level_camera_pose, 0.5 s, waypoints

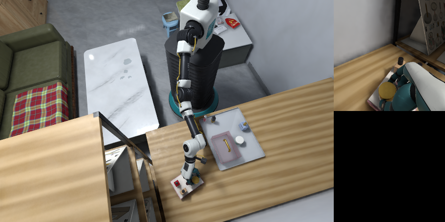R 56 1080 65, 42 83 -37, -68 1 -73, 23, tips 15 20 124, 15 71 125, 6 45 63, -10 42 56, -22 41 51. Base. Camera 1141, -9 90 43, 99 10 0
R514770266542583463432501427023t500500500i500500500m500500500r500500500l500500500 B500500500

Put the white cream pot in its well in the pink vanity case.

R514772266542583463432501427008t501510498i501490498l501500501
